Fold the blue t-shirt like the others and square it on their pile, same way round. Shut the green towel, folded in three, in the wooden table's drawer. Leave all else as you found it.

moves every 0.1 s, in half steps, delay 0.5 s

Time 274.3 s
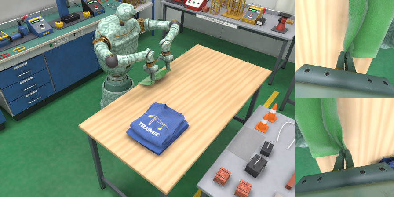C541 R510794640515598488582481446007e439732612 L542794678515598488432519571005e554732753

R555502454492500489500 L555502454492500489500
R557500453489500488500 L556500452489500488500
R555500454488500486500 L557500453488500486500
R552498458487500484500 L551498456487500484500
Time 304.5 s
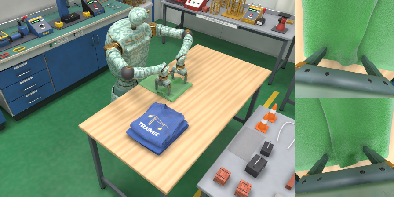C541 R526810627499600501577502436110e465740591 L561810663499600501423498564110e580742732

R507502492 L504502495
R507502492 L505502497
R506502494 L505502497
hold
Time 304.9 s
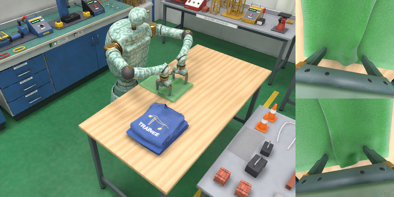C541 R528810626499600501577502436110e466740592 L562810662499600501423498564110e580742731

hold
hold
R500500500 L500500500
R500498500500500500497 L500496500500500500497
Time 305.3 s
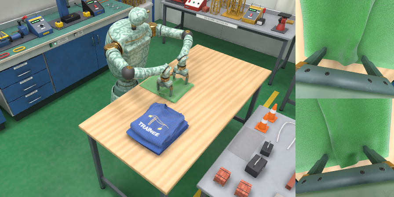C541 R529810624499600501577502436110e466740592 L563810661499600501423498564110e579742731

R500494500499500498500 L500494500499500498500
R500490500498500496484 L497492499498500496482
R503490501496500497500 L492492498498500496500
R505494502496500497486 L488492495496500497490
R507496501498500496500 L490496494496500497486
R507498501498500496500 L490498494498500496500
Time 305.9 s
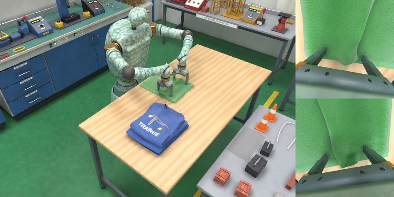C541 R530810624499600501577501436107e466740592 L563810661499600501423499564107e579742731

R504504500 L493502495498500496500
R503508501 L496508497
R501508502 L500510500
R501506502 L500506500
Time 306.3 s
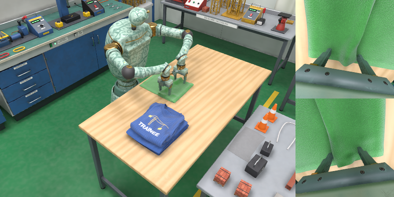C541 R531808624502600499577498436077e466739592 L562808660502600498423502564077e579741730

R500504500
L498500501
hold
hold
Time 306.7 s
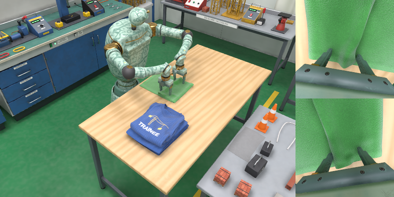C541 R532809624503600498577497436077e467740592 L561809659503600497423504564077e579742730

R498500501 L500502500
R498504501 L500504500
R498506501 L498504501
R500506500 L498504501
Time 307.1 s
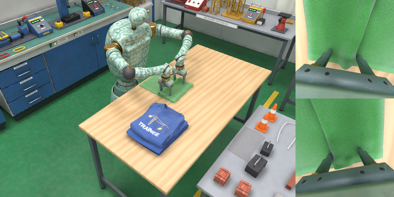C541 R532810624503600498577497436077e467740592 L561810659503600497423504564077e579742730

R500506500
L500504500
hold
hold
L500504500
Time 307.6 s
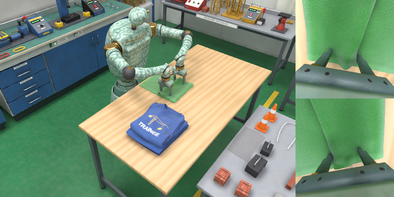C541 R532811624503600498577497436077e467741592 L561810659503600497423504564077e579742729

R498504501
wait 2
R500504500500500500505 L502504499500500500505
R501504497 L504504498
R503504496500500500506 L505504497501500502506
R504504495 L506504494
R506504494500500500506 L506502494500500500506
R506504494 L505504497
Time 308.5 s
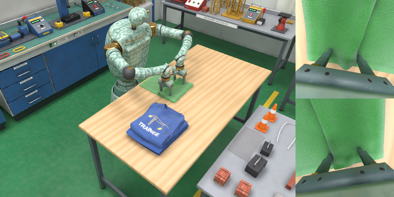C541 R532811624503600498577496436082e467741592 L561810659503600498423504564082e579742729

R504504495500500500506 L507504496500500500506
R504506495 L507504496
R504504495498500501505 L507504496500500500506
R506504494 L507504496
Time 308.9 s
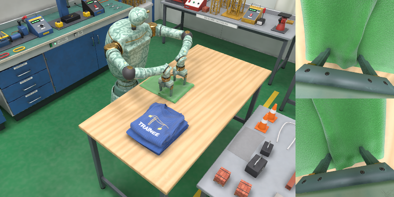C541 R533811623503600498577497436093e467741592 L562811658502600498423503564093e579743729

R506504494500500500506 L506504494500500500506
R506504494 L506504494
hold
R502506499
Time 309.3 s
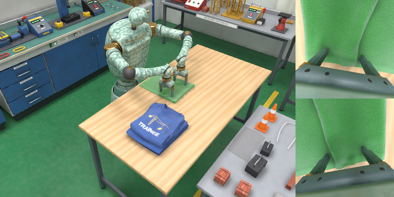C541 R534811623502600498577497436104e468741593 L563811658502600498423503564104e578743728

R502506499
hold
hold
hold
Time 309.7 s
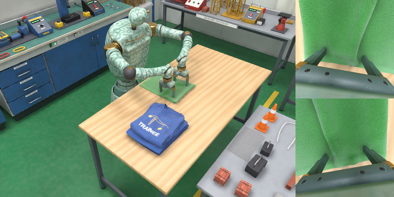C541 R535811622502600499577497436110e469741593 L564811657502600498423503564110e578743728

R500498500 L502496499
R500488500501500502497 L501488502501500502497
R498474501502500504500 L497474504502500504500
R493462504502500504495 L493462508504500503492
R478460514 L483460518
R462464523502500499493 L471464530500500500493
R451472531 L460472540
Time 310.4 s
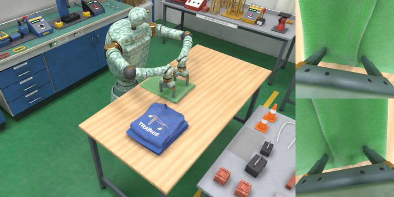C541 R535810622501600499577498436107e469741593 L564810657501600499423502564110e578742728

R446480534500500500494 L454480545500500500493
R446490534 L454490545
R450496534501500502493 L457498542501500502494
R450502534 L458502541
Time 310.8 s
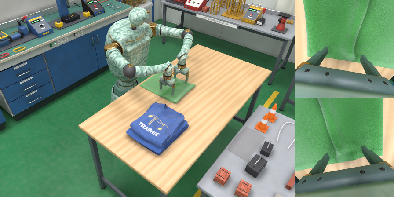C541 R531802624500600500577500436095e466736592 L561802660500600500423500564095e579737730

R450502534501500502494 L458500541501500502493
R449502532 L456500540
R447502533500500500493 L454502541502500499494
R448504535 L455504543
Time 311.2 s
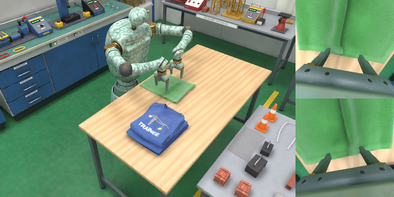C541 R520799631501600500577499436082e461732589 L552799670500600499423501564082e581734736

R448506535501500502495 L455506543500500500495
R454506532 L457506539
R458504527 L464506533
R469504519500500500500 L474504523
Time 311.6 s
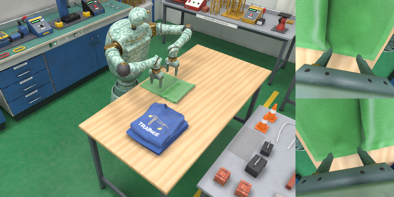C541 R509800638501600500577500436069e457731588 L542800678500600500423500564069e581732738

R480504513 L483502514
L490500507
L496500505501500502497
L498500501501500502497
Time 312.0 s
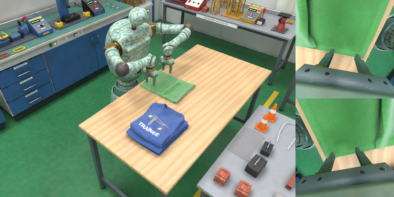C541 R500801644500600500577500436064e456731588 L535801686500600499423501564064e581732740

L500500500
hold
hold
L503498496
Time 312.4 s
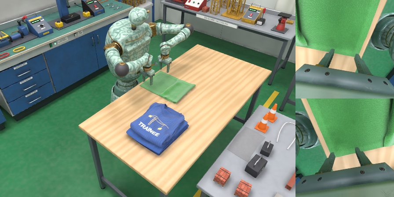C541 R496802646500600500577500436064e456731588 L532801689500600500423500564064e581732739

L506496490499500498503
L510494481
L513494474
L517494468
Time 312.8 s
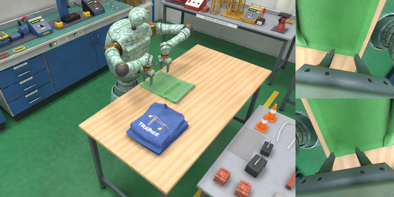C541 R496802646500600500577500436064e456731588 L532802689500600500423500564061e581732739

L518494463499500498503
L519494460
L521494459
L519496460497500499500
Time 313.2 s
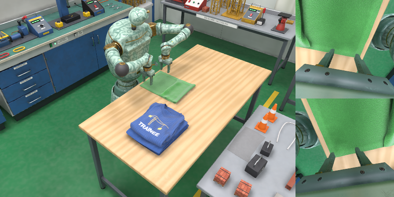C541 R496802646500600500577500436064e456731588 L534801684500600500423500564064e581731738

L519496460497500499503
L517496461
L517498461499500498500
L519498460498500496500
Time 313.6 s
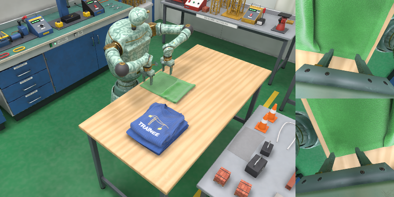C541 R496802646500600500577500436064e456731588 L538800675501600499423501564067e580731734

L519498460498500496503
L518500458
L517500456
L518500454
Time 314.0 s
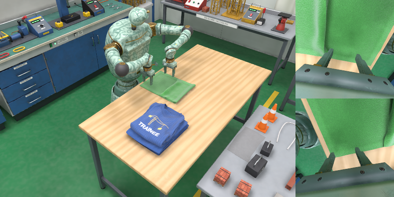C541 R496802646500600500577500436064e456731588 L542799667502600499423502564070e579732729

L521502450
L518504449
L515506453498500501504
L513506461
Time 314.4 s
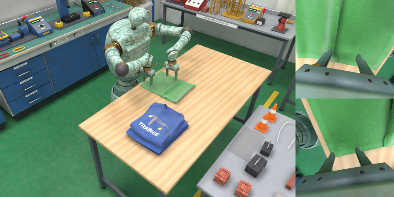C541 R496802646500600500577500436064e456731588 L546799659503600498423503564073e577733724

L511508469
L506514481
L500522491
L498530496
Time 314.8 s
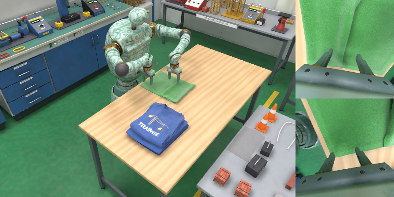C541 R496802646500600500577500436064e456731588 L550801647502600498423503564077e573735717

L499536498499498498500
L500530500
L500518500
L498508501
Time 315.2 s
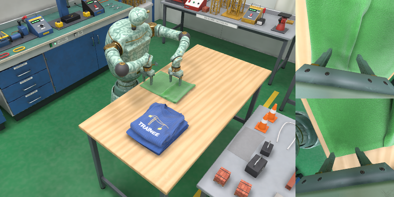C541 R496802646500600500577500436064e456731588 L551804643502600498423503564077e571738713

hold
hold
hold
L500502500
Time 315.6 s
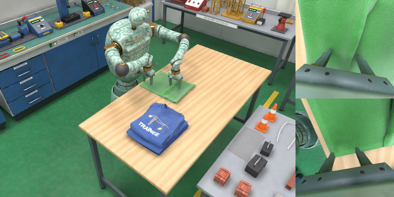C541 R496802646500600500577500436064e456731588 L551810643503600498423504564077e571742713

L500506500
L498506501
L498506501
hold
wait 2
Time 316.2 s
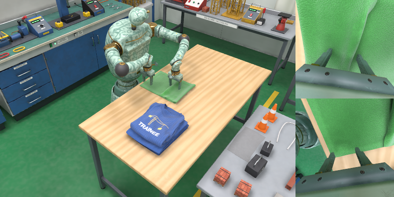C541 R496802646500600500577500436064e456731588 L551810643503600498423504564077e571742713

L499504503
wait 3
L500504500500500500505
L502504499
L504504498501500502507
L505504497
L504504495500500500505
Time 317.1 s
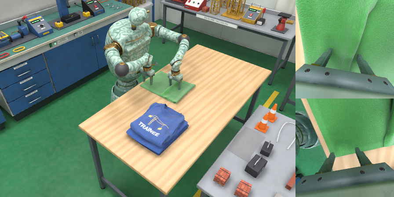C541 R496802646500600500577500436064e456731588 L551811643503600497423504564077e571743713

L504504495
L505504497500502500506
L507504496
L507504496502500499506
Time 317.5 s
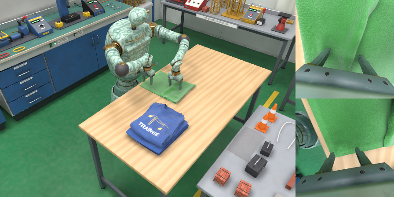C541 R496802646500600500577500436064e456731588 L552811642502600498423503564088e571743712

L507504496
L505504497500500500506
L505504497
L504504498
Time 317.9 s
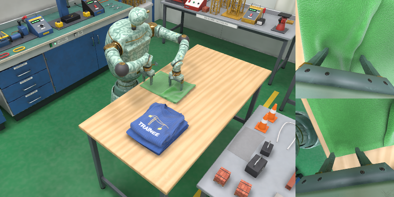C541 R496802646500600500577500436064e456731588 L553811641502600498423503564098e570743712

hold
hold
hold
L502502499501500502500
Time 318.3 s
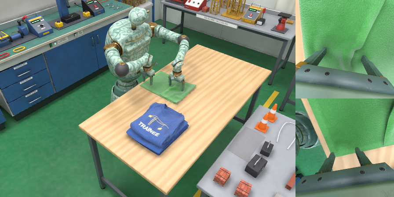C541 R496802646500600500577500436064e456731588 L554811640502600498423503564110e570743711

L500500500505500504500
L502500499506500506490
L505502497
L506504494502500504489
L510504493
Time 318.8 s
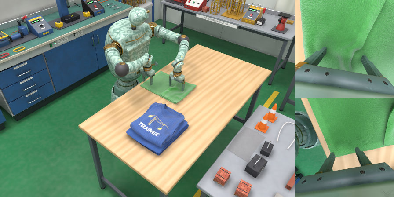C541 R496802646500600500577500436064e456731588 L554811640501600499423502564110e570743711

L508506493500500500500
L505508497497500495500
L501506502497500495500
L501504502498500496500
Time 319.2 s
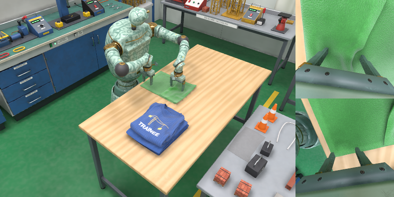C541 R496802646500600500577500436064e456731588 L556810639499600501423499564089e569744710

L501504502499500498497
hold
L503506501500500500506
L504504498
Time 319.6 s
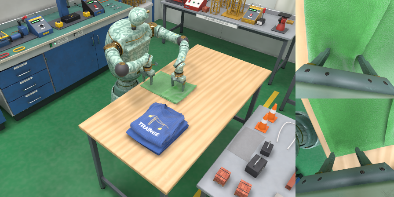C541 R496802646500600500577500436064e456731588 L556811638502600499423502564089e569744710

L504504498500500500507
L505504497
L505504497500500500505
L505504497
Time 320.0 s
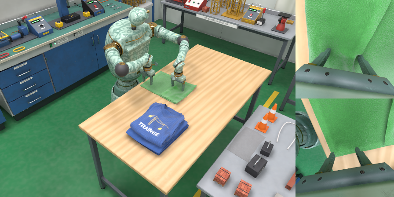C541 R496802646500600500577500436064e456731588 L557811638503600498423503564093e569744710

L505504497500500500506
L507504496
hold
hold
